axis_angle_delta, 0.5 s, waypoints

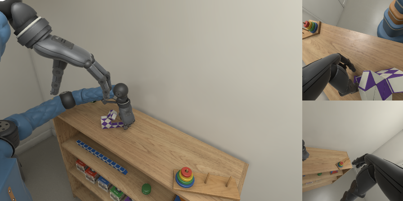R 408 69 484, 3 0 -100, 100 0 3, 96, tips 17 -13 122, 29 106 123, 6 107 125, -18 107 121. L 538 451 40, -4 54 -84, -38 77 52, 19, tips 17 -22 123, 26 -71 125, 6 -43 75, -13 -40 67. Camera 483 -347 724, 20 81 -55, 98 -19 8

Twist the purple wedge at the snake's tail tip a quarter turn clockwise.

right position: 0.0 -0.1 0.0
left position: 0.6 -2.4 3.1; rotation: 0.62 -0.35 0.70 17.8; gripper: 2.4; thumb: 0.0 0.3 0.0; index: 0.0 -0.3 0.0; middle: 0.0 0.0 0.0; ring: 0.0 0.0 0.0
